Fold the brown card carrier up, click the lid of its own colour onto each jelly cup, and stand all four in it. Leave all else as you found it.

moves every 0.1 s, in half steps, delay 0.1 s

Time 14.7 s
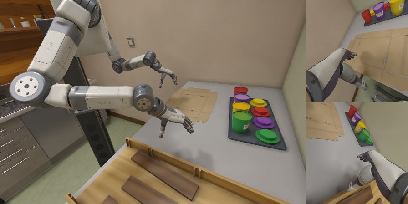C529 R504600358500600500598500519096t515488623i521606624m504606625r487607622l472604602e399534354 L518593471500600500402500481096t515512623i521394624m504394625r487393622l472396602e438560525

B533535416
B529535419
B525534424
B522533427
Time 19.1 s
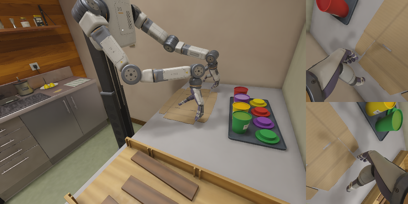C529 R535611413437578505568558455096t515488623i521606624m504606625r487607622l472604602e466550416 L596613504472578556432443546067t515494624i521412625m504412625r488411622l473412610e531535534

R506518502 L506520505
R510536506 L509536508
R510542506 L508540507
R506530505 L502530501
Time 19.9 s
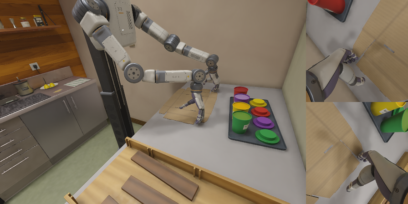C529 R535618415438578505568557455096t515488623i520606624m504606625r487607622l472604602e467550418 L595620504472578556432443546067t515494624i520413625m504412625r488411622l473412610e530535530

R437502490 L441502486
R422500486500500500500 L426502481
R405500484e406526462 L410502478i502498500
R395500484i502500500e401520459 L402502476
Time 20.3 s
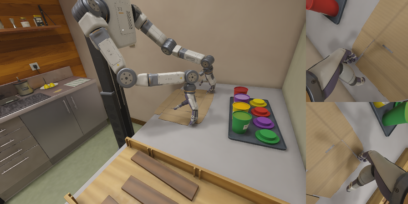C529 R523618413438578504568557454096t515488623i520606624m504606625r487607622l472604602e452556414 L584620501472578556431443546067t515494624i520413625m504412625r488411622l473412610e523543539

R398502483 L403502477
R410502485 L413502478
R427500487 L428502483
R446498493 L445500487i502498501e481512516
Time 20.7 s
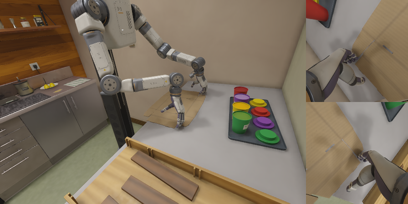C529 R505618411438579504569557454096t515488623i521606624m504606625r487607622l472604602e434558409 L567620497473578556431443546067t515494624i521412625m504412625r488411622l473412610e515549545

R473484501501500498500 L475484492
R498472514501498493500 L499470489499500504500
R509478542501492480500i499500500 L508470460495498506500
R507498569501488469500 L499484428492496509500i499501499
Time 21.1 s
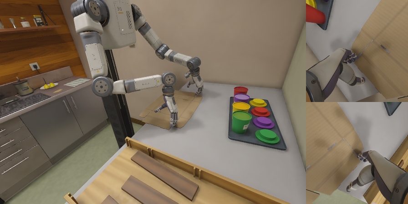C529 R500614412441581504571554455096t515488623i522606624m504606625r487607622l472604602e429559408 L563617495472578555432443546068t515494624i522410626m504412625r488411622l473412610e515548545

R499512587503486463500 L489494403491494511500
R498514591503486460500 L484496396490494512500
R500514589501486462500 L485496398488494511500
R501514591501486462500 L487498396488494511500
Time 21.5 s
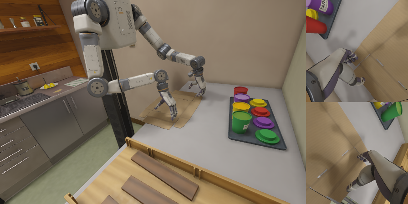C529 R501617427462592500586536463096t515488623i521606624m504606625r487607622l472604602e418560414 L561615477464579549435441547068t515494624i521411625m504412625r488411622l473412610e517547529

R501514591504488461500 L488498397488492511500
R498514588504488461500e451498526 L487500399488494511500e512464415
R496514584503488463500 L485504410489494509500e516460429
R497514577502488467500 L486510427492496506500e517458441
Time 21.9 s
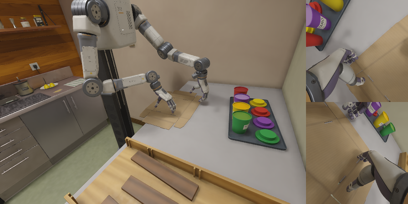C529 R503619445486599499595513471096t515488623i521606624m504606625r487607622l472604602e408560420 L558615457456580541437440549068t515494624i521411625m504412625r488411622l473412610e519540513

R498510551501492477500 L493510457495496503500e511472462
R501506527502496489500 L499506480496498502500e509484484
L501502496e504496498
Le502498501
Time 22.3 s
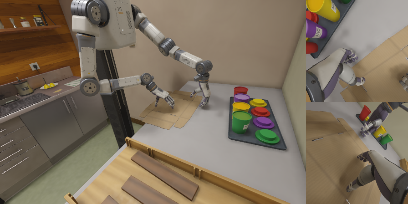C529 R503621454500600500597500476096t515488623i521606624m504606625r487607622l472604602e405560423 L556617449453580538438439550068t515494624i521411625m504412625r488411622l473412610e520536508

R500500500500500500500
R498500499
hold
R500508500 L500502500
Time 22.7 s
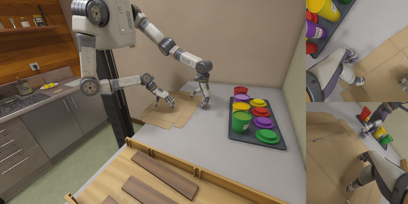C529 R503621454500600500597500476096t515488623i521606624m504606625r487607622l472604602e405560423 L556617449453580538438440550068t515494624i521411625m504412625r488411622l473412610e520536508

R502522501 L500504500
R500528503 L500506500
R500526503 L500508500e507494501
R499516502498500496500 L500508500e508492499
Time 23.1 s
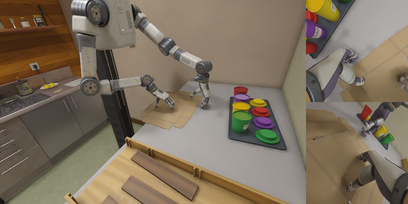C529 R503625454500600500597500476096t515488623i521606624m504606625r487607622l472604602e405560424 L556617449453580538438440550068t515494624i521411625m504412625r488411622l473412610e521536507

R499504502494500489500 L502508501e508492499
R495500503489500485500 L502508501e504494498
R495496503487500481500 L502506501500502500500e504494498
R495498503487500484500 L495506506e505500512
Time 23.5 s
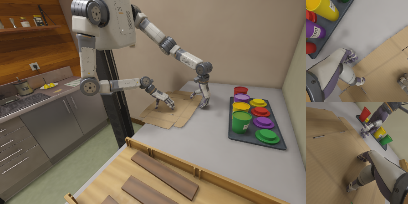C529 R503625454507600495597492476096t515487623i521606624m504606625r487607622l472604602e402560427 L556619449453580538438440550068t515494624i521411625m504412625r488411622l473412610e522534507

R496500502494500489500 L483504514e507512535
L470504519e507520553
L466502524
R501506498503500505500 L473500519
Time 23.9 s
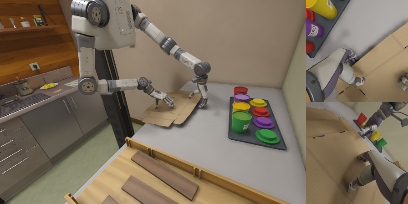C529 R503625454513599491596485476096t515487623i521606624m504606625r487607622l472604602e400559428 L553620452453580538438440551068t515494624i521411625m504412625r488411622l473412610e523537515

R504510495508500515500
R505512494513500525500 L496500502
R504514493517500533500 Li500502500
R500518494512500532500t501501500 L494490500498500499500i500503501l499497499
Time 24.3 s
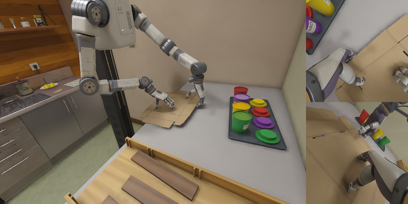C529 R503626454503600497597496476096t514487623i521606624m504606625r487607622l472604602e405560425 L550620454453580538438440550069t515494624i521409625m504412625r488411622l473411609e523538518

R496524499507500522500 L490470505495500493500i500504501l499497499
R490532499 L481458513491500489500i500505501l499498499
Rt500499500m500501503 L473456519489500488500i500507501m500501500l500499500
L466464524488500487500
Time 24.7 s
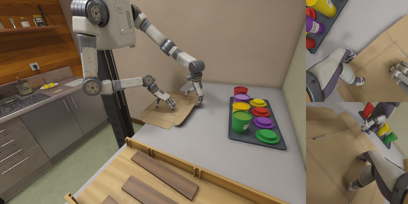C529 R504626454497600501597503476096t515488623i521606624m504606623r487607622l472604602e407561425 L547615456457583535435444552069t515494624i521409625m504410626r487410622l473411609e524541528

R491530498 L462474525489500485500i500506500r500502500e483524578
Rm501500504 L458484527489500485500i500507500m500503500e476524574
R491530498 L457492529488500487500i500508499r500501500
Rm501500504 L455504530488500487500i500508500m500504499
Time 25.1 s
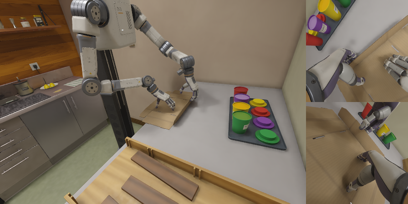C529 R504625454498600500597502476096t515488623i521606624m504606624r487607622l472604602e407561425 L540610460466590528430456556070t515494624i521409625m504410626r487412622l473410609e520545542

Rm501500504 L457514532488500487500i500508500m500504499r500499500
Rm501500504 L458524530488500487500i500508500
L462532528489500488500i500508500m500503500
L465540525492502491500
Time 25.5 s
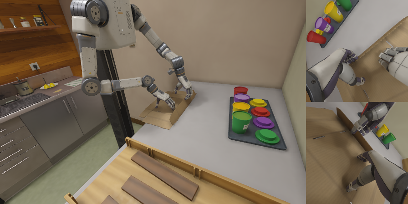C529 R503625454499600500597501476096t515488623i521606624m504606625r487607622l472604602e406561425 L532612466475595520426468559067t515494624i521412625m504412625r487411622l473410609e514548554

L470548522497502495500
L477544517
L480540514505500504500i500506501
Lm501504501
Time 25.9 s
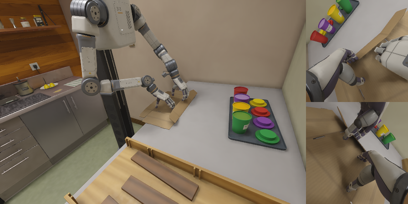C529 R503625454499600500597501476096t515488623i521606624m503607626r487607622l472604602e406560425 L529616468482597514424477561068t515494624i520412625m503411624r487411622l473410609e510550558

Rm502499502
L492528509
L502510501511502512500m502505501
Rm502499502 L515492495513502516500i501507501m502506501
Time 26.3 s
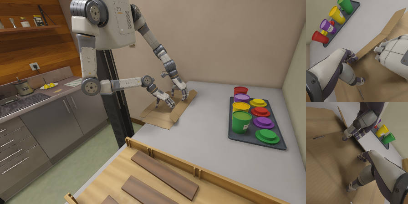C529 R503625454499600500597501476096t515488623i521606624m504607626r487607622l472604602e406561425 L529616468483598514424478561068t515494624i520412625m503410625r487411622l473410609e510550558

L528476489517504520500
L547464488519506521500
L569460491517510520500i500503500e559464456
R495520496 L583464495514510517500m499498500
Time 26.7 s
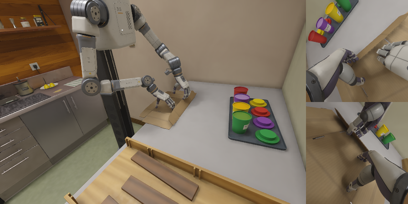C529 R503625454499600500597501476096t515488623i521606624m504607625r487607622l472604602e406561425 L534610467473593523429464560063t515494624i521416626m505416626r487411622l473410609e518546551

R500496497m501499502 L588470496513510516500i499500500m499496499
R503486497 L569478496511508512500i500498500
R505488497 L538488496i500496500m500498500
Rm500499499 L510496501502502501500i500496499
